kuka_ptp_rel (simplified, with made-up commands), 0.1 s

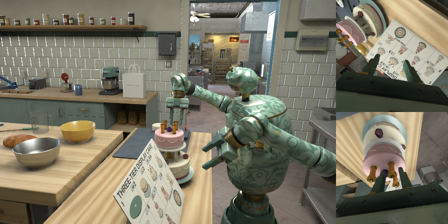R joints 122 11 -81 89 139 -96 31, 458 79 287, 8 38 -92, -99 17 -1, 36. L joints 107 116 -67 123 148 -86 40, 358 433 271, 59 -42 -69, 9 89 -46, 65. Torso joints 260. Base. Camera 488 1198 637, 1 -97 -26, -100 -1 1

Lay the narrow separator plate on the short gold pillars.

R: PTP_REL {A1 0.25, A2 -0.02, A3 0.07, A4 -0.21, A5 0.34, A6 -0.21, A7 -0.01}
L: GRIP(65.2)
